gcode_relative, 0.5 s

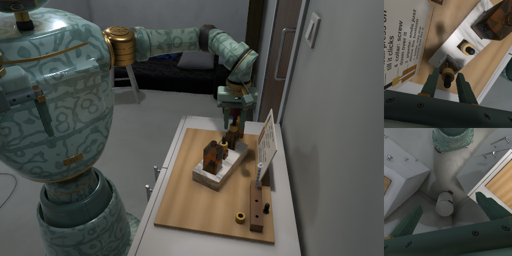R 390 -131 314, 0 0 -100, 0 100 0, 110. L 438 415 136, -1 0 -100, -71 -71 0, 36. Base. Camera 881 -142 600, -62 54 -56, 66 76 0

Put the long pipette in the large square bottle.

T2 G91 G1 X28.1 Y-12.0 Z52.6 A-0.5 B0.1 C30.5 S23.6
